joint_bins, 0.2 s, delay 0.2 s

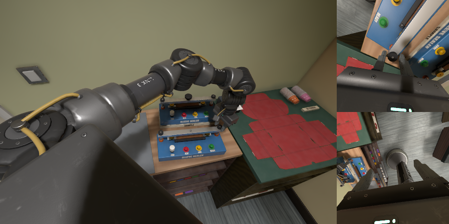R joints 154 42 -119 129 -75 45 -152, 370 -290 1365, 0 0 -100, -61 -79 0, 110. L joints 84 6 -107 55 -72 5 119, 619 128 978, 0 0 -100, 37 93 0, 35. Torso joints 899. Head 40 49. Camera 110 50 1593, 51 42 -75, 64 -77 0

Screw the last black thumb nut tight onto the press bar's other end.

128 128 128 128 128 128 128 255 126 129 133 127 126 124 144 82 128 128 128
